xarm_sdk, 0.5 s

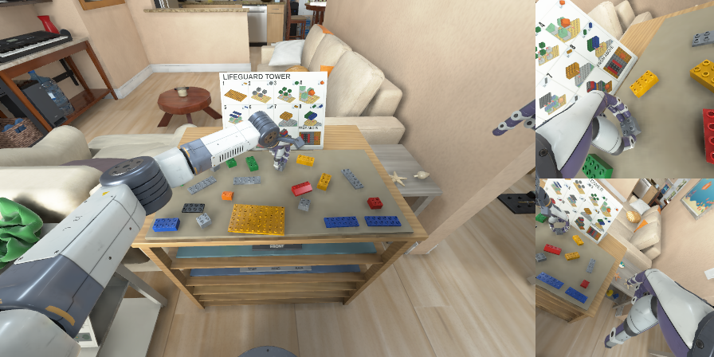R 391 -420 328, 0 0 -100, 100 0 0, 72, tips 15 -12 123, 15 105 124, 6 44 74, -10 40 66, -21 39 60. L 698 -47 38, 0 0 -100, -89 45 0, 31, tips 15 -23 124, 24 -69 125, 6 -70 125, -10 -40 66, -21 -39 60. Base. Head 0 45. Camera 131 0 521, 71 0 -71, 0 -100 0
right.set_servo_cartesian([391.4, -420.1, 328.2, -180.0, 0.0, 90.0])
right.set_gripper_position(636)
right.move_thumb(15.1, -12.3, 123.0)
right.move_index(15.4, 105.4, 123.8)
right.move_middle(5.8, 43.7, 74.1)
right.move_ring(-9.6, 40.4, 66.4)
right.move_little(-21.3, 39.4, 59.8)
left.set_servo_cartesian([698.1, -46.9, 37.5, 179.9, 0.0, -117.1])
left.set_gripper_position(277)
left.move_thumb(15.2, -23.2, 124.3)
left.move_index(23.7, -69.4, 125.4)
left.move_middle(6.3, -69.5, 125.2)
left.move_ring(-10.0, -40.2, 66.4)
left.move_little(-21.0, -39.0, 59.5)
base.move(0.0, 0.0, 0.0)
head.move(0.1, 45.0)

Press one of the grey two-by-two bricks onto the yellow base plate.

right.set_servo_cartesian([391.5, -419.9, 328.4, -180.0, 0.0, 90.0])
right.set_gripper_position(634)
right.move_thumb(14.9, -12.0, 123.1)
right.move_index(15.5, 105.6, 124.2)
right.move_middle(5.8, 43.4, 74.7)
right.move_ring(-9.7, 40.4, 66.5)
right.move_little(-21.2, 39.5, 59.8)
left.set_servo_cartesian([697.4, -46.9, 35.9, 180.0, 0.0, -117.6])
left.set_gripper_position(117)
left.move_thumb(15.2, -31.0, 122.7)
left.move_index(23.0, -64.9, 124.8)
left.move_middle(6.6, -64.9, 123.8)
left.move_ring(-10.0, -40.2, 63.4)
left.move_little(-21.0, -38.9, 56.5)
base.move(0.1, 0.0, 0.0)
